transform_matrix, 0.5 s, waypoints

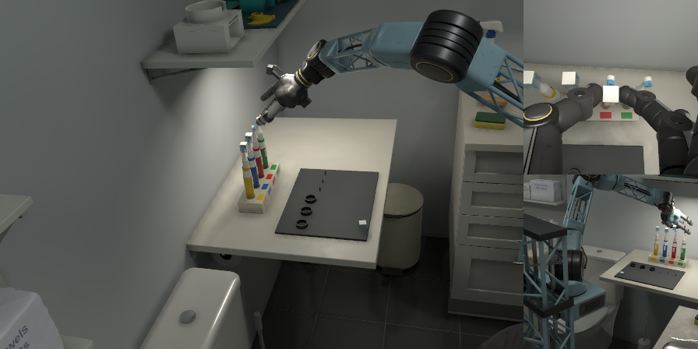R 962 112 1095, 71 22 -67, 33 -95 3, 15, tips 0 -20 175, 30 94 176, 0 18 178, -30 95 176. Base. Camera 35 1268 1800, 55 -65 -52, -81 -58 -12
matrix: 0.630 0.325 0.705 0.962 0.243 -0.945 0.219 0.112 0.738 0.034 -0.674 1.095; gripper: 0.015; thumb: 0.000 -0.020 0.175; index: 0.030 0.094 0.176; middle: 0.000 0.018 0.178; ring: -0.030 0.095 0.176
base: 0.000 0.000 0.000

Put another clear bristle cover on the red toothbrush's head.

matrix: 0.425 0.331 0.843 0.980 0.167 -0.944 0.286 0.117 0.890 0.020 -0.456 1.091; gripper: 0.000; thumb: 0.000 -0.015 0.174; middle: 0.000 0.010 0.174; ring: -0.030 0.095 0.177
